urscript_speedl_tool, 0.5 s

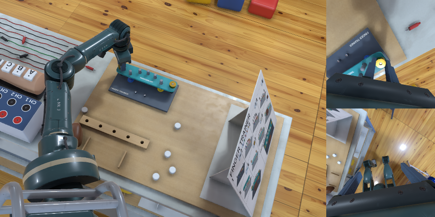R 173 890 64, 0 100 0, 31 0 -95, 110. L -95 1134 850, 0 100 1, -37 -1 93, 25. Base. Camera 1217, 6 87 50, 100 -7 0

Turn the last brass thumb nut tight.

speedl(in_tool([0.000, 0.000, 0.000, 0.00, 0.00, 0.00]), a=5) # right
rq_move(0) # right
speedl(in_tool([0.000, 0.001, 0.001, 0.01, -0.01, 2.11]), a=5) # left
rq_move(210) # left
set_base([0.000, 0.000, 0.000])
